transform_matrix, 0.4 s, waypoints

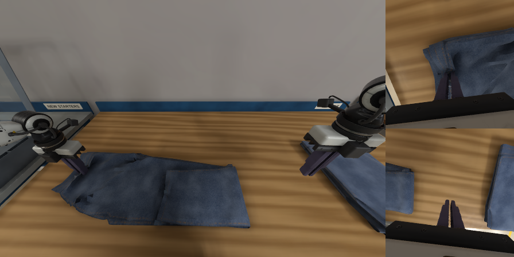R 380 -363 142, 0 0 -100, -5 -100 0, 6. L 454 465 20, 1 1 -100, -6 -100 -1, 8. Base. Head 0 40. Camera 155 0 505, 77 0 -64, 0 -100 0
right matrix: 0.999 -0.049 0.000 0.380 -0.049 -0.999 0.000 -0.363 0.000 0.000 -1.000 0.142; gripper: 0.006
left matrix: 0.998 -0.064 0.010 0.454 -0.064 -0.998 0.011 0.465 0.009 -0.011 -1.000 0.020; gripper: 0.008
base: 0.000 0.000 0.000
head: 0.002 0.700

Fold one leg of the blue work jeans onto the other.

right matrix: 0.999 -0.050 -0.001 0.380 -0.050 -0.999 0.010 -0.361 -0.001 -0.010 -1.000 0.142; gripper: 0.008
left matrix: 0.998 -0.065 0.009 0.454 -0.065 -0.998 0.009 0.463 0.008 -0.010 -1.000 0.032; gripper: 0.004
head: -0.004 0.699
